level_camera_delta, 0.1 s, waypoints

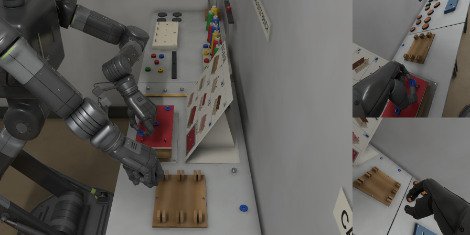R -94 669 672, 0 100 0, 100 0 -3, 18, tips 15 30 125, 24 63 125, 6 63 125, -10 40 66, -22 39 59. L -126 769 986, 0 100 0, -76 0 65, 9, tips 17 -30 106, 18 -63 108, 7 -45 65, -10 -42 58, -21 -41 53. Base. Camera 862, -1 58 81, 100 2 0

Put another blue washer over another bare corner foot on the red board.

R500500500500500500501t500500500i500500500m499500500r500500500l500500499 L502524502499500500497t500498498i500504498m500500501r500500500l500499500 B500500500
